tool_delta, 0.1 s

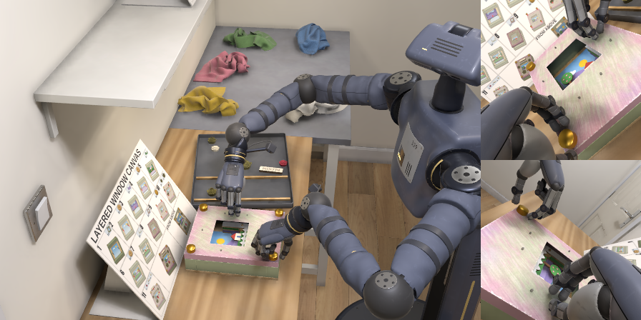R -34 1079 1248, -5 96 -27, -14 -27 -95, 3, tips 15 38 124, 24 56 125, 6 56 126, -10 40 66, -21 39 60. L 68 1078 1072, 0 100 0, 96 0 -29, 31, tips 15 -24 124, 24 -70 125, 7 -70 125, -10 -41 66, -21 -40 59. Base. Camera 1165, -1 59 81, 100 2 0

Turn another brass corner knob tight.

R500493513501501500520t497481503i500500500m500500500r500500500l500500500 L500498503500500456499t500500500i500500500m500500500r500500500l500500500 B500500500
